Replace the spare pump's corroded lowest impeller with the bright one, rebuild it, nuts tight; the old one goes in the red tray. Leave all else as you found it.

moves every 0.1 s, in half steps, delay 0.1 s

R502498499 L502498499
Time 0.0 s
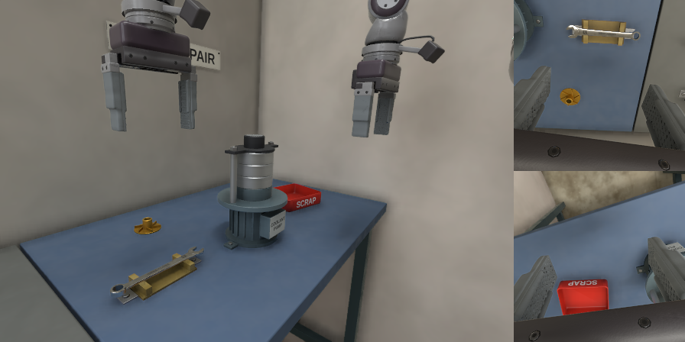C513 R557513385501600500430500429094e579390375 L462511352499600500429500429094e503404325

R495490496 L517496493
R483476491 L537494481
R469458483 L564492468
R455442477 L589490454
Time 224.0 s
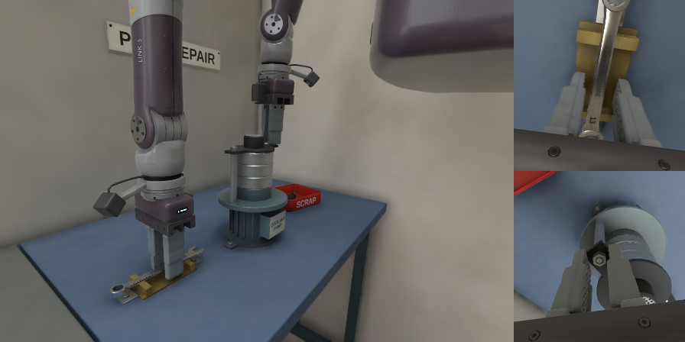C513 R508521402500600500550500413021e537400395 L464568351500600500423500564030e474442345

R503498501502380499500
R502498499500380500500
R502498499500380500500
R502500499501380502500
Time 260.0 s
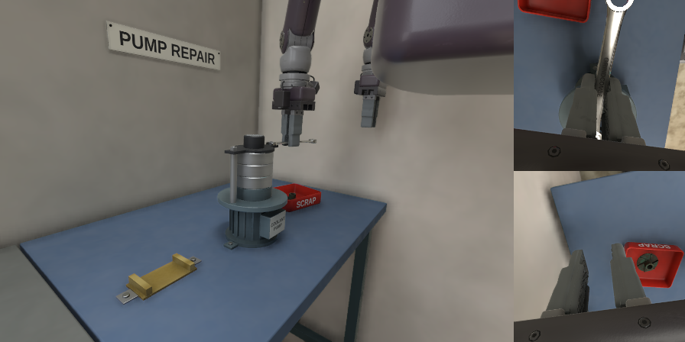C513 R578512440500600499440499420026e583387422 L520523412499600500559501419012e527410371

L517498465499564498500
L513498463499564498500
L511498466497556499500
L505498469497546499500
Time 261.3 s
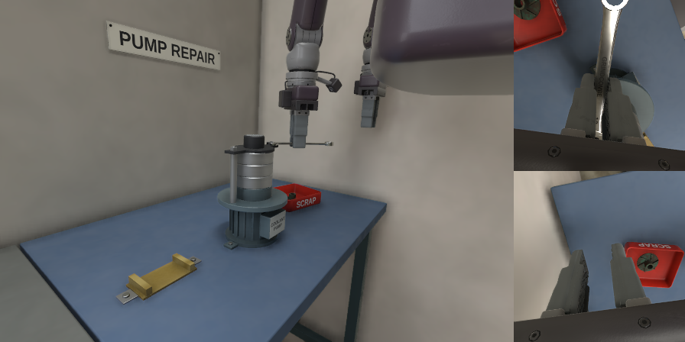C513 R578512440500600499440499420026e583387421 L523523406500600502514502401013e528406368

L498498469497542502500
L497498474497534502500
hold
hold
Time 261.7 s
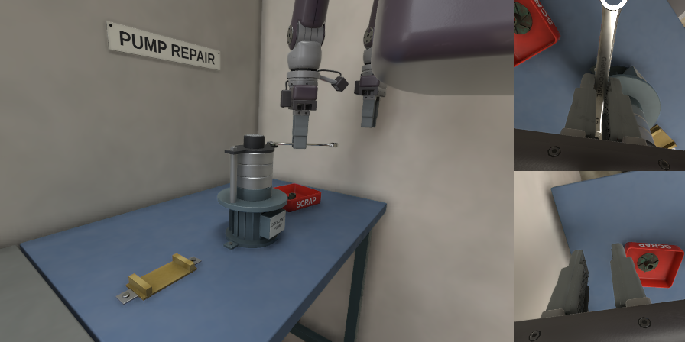C513 R578512440500600499440499420026e583387421 L523523403501600502497502400013e528405367

L496498477497528502500
L495498471497540502500
L493500467497546502500
L492500461494546501500
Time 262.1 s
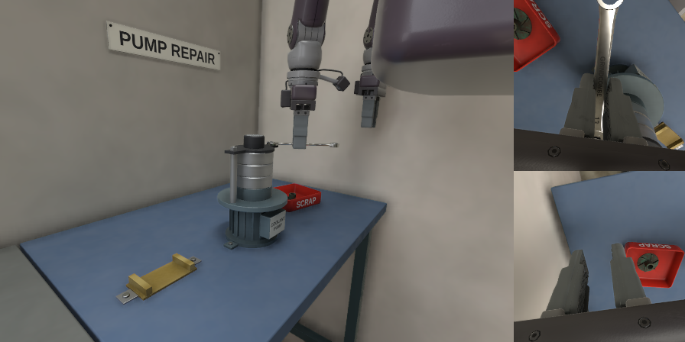C513 R578512440500600499440499420026e583387421 L523523403501600503489503401015e528405366

L493500460492536502500
hold
hold
hold
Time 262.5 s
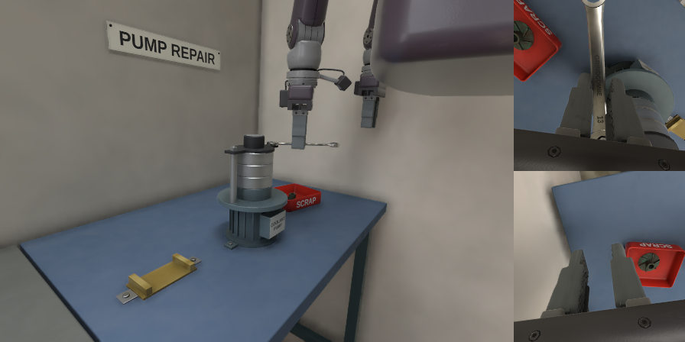C513 R578512440500600499440499420026e583387421 L523523403501600504477504403018e527404366

L496500477492490502500
L499500491491464501500
L498500501491460501500
L498500508494472501500
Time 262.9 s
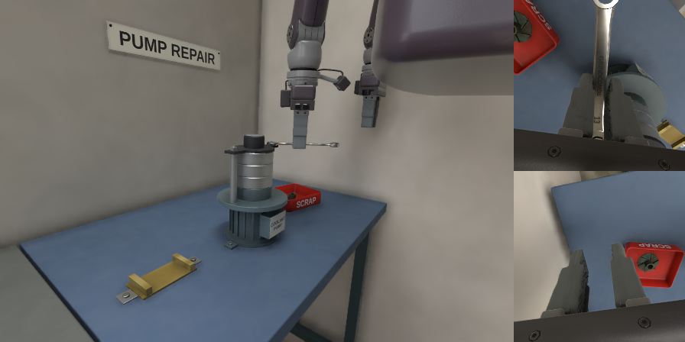C513 R578512439500600499440499420026e582387421 L523523402501600502493503400014e528405366

L505500509497486502500
L512498505
L521496504
L522490506
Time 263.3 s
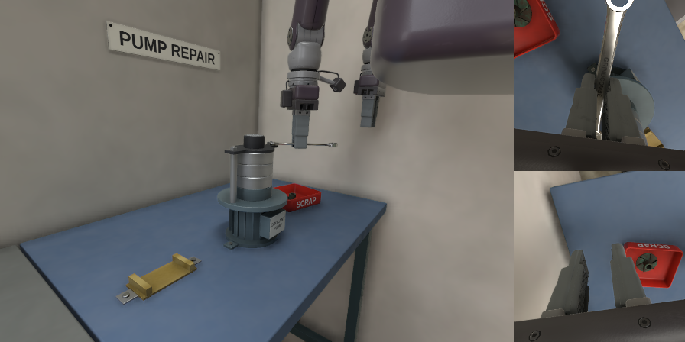C513 R577512439500600499440499420026e582387422 L524523404500600500507500400012e529406368

L510474501502504499500
L495460491502510499500
L472454472500520500500
L449456455498532501500
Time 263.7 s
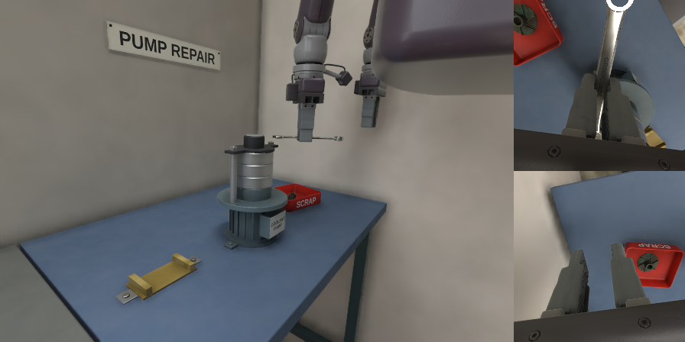C513 R578512440500600499440499420026e583387422 L526518405500600501502501400012e530403366

L429466437498546501500
L416476426498558501500
L409490421498568501500
L408504419497574502500
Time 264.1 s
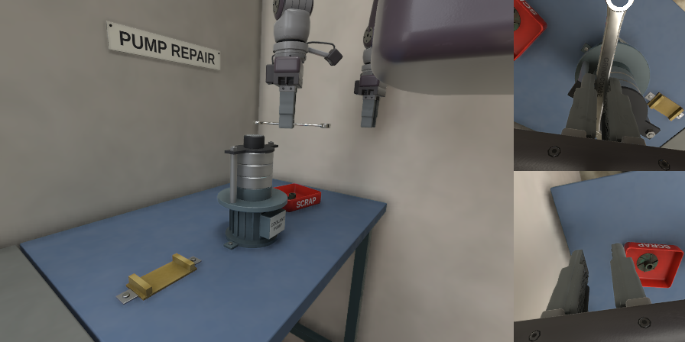C513 R578512439500600499440499420026e583387422 L512511393500600501470501405012e522394357

L409514421497578502500
L411524422498582501500
L413534421498584501500
L414544422497586502500
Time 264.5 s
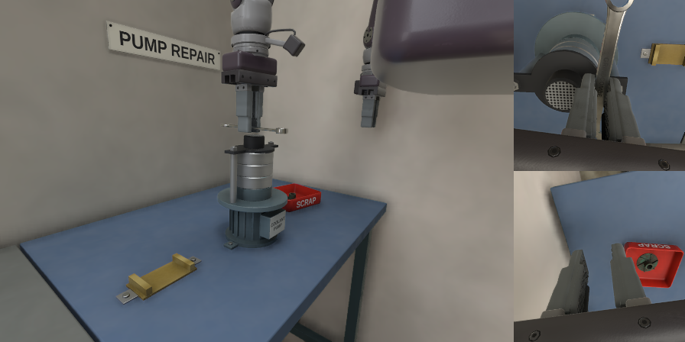C513 R578512440500600499440499420026e583387422 L493514377500600500423500436012e509394350

L420556428497586502500
L424568433497584502500
L433580439498580501500
L441590446498576501500
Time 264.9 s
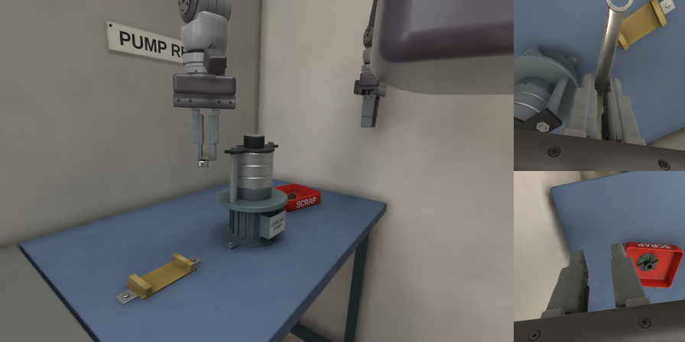C513 R578512439500600499440499420026e583387422 L476525362499600498400499494012e494403346

L452598456498570501500
L464606465498564501500
L475610477499556503500
L487606485499544503500
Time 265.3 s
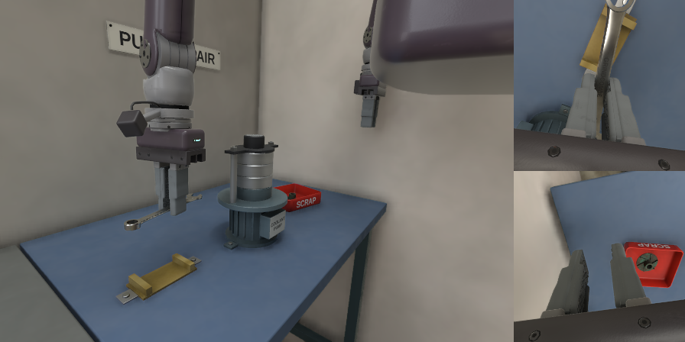C513 R578512439500600499440499420026e583387422 L466547353499600497411500545012e480422345

L494584494499526503500
L499558498
L502534499
L501516497
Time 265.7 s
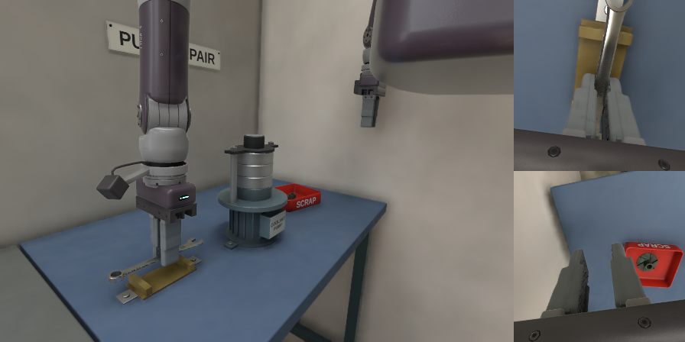C513 R578512439500600499440499420026e583387422 L464565351498600497422500563012e477440345

L501508497
L501506497
L502504499
L502504499
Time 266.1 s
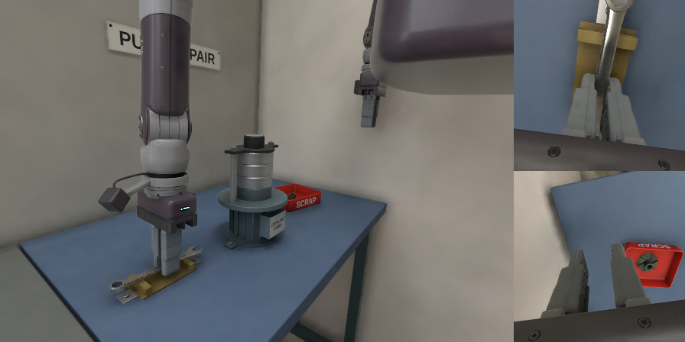C513 R578512439500600499440499420026e583387422 L464568351497600497422500563012e477443345

hold
hold
L502498499500500500500
hold
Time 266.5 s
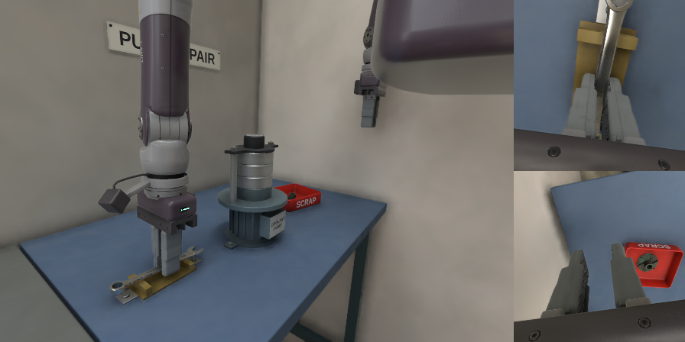C513 R578512439500600499440499420026e583387422 L464568351497600498422499563012e477443345

hold
hold
L499498498500500500518
hold
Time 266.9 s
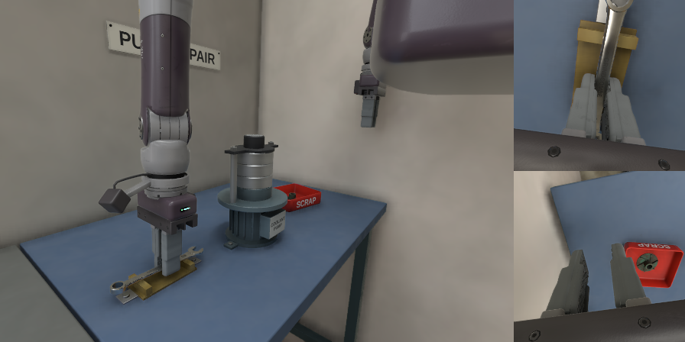C513 R578512439500600499440499420026e583387422 L464568351497600498422499563012e477443345

hold
hold
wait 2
L502480499
L502458499
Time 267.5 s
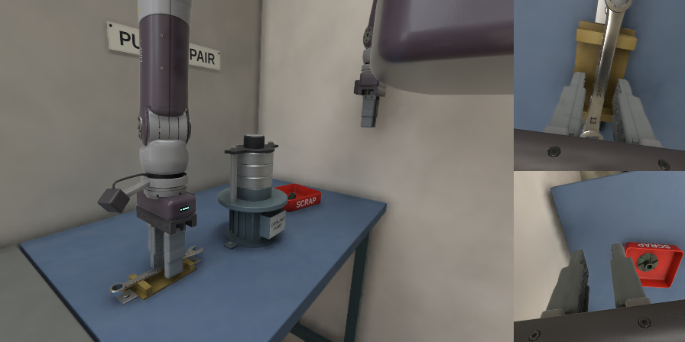C513 R578512439500600499440499420026e583387422 L464568351497600498422499563030e477443345

L502430499
L501408497
L501398497
L503402498
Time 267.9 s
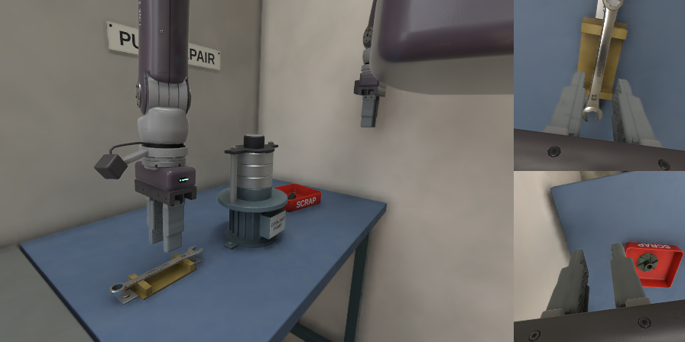C513 R578512439500600499440499420026e583387422 L463554351497600498422499563030e478429344

L503420498
L502442499
L502468499
L502488499499500498500
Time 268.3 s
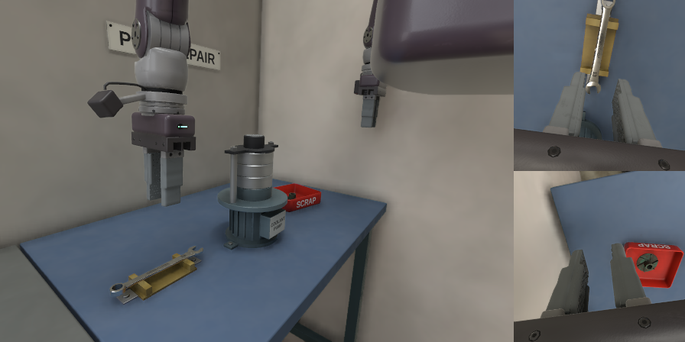C513 R578512439500600499440499420026e583387422 L464537351497600498422499563030e480412343

hold
L501500497
hold
hold
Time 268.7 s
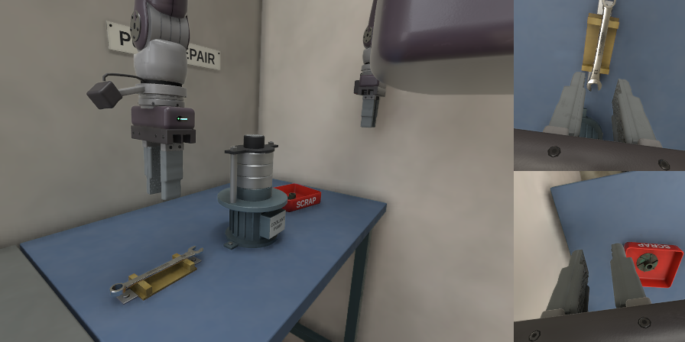C513 R578512439500600499440499420026e583387422 L464536351498600497422500563030e481411343

hold
hold
hold
hold
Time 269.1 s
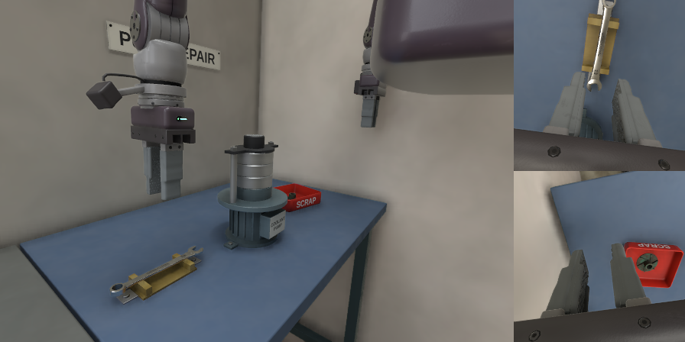C513 R578512439500600499440499420026e583387422 L464536351498600497422500563030e480411343

hold
hold
hold
hold
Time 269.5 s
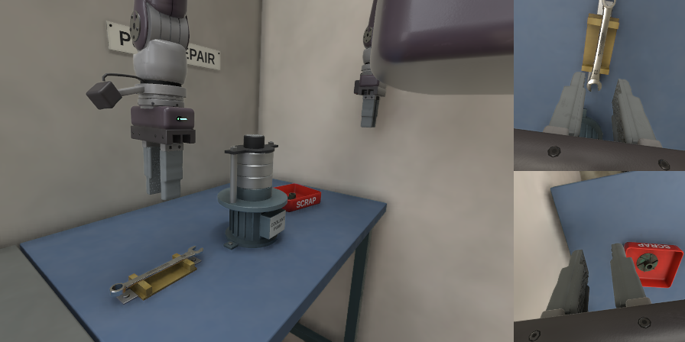C513 R578512439500600499440499420026e583387422 L464536351498600497422500563030e480411343

done
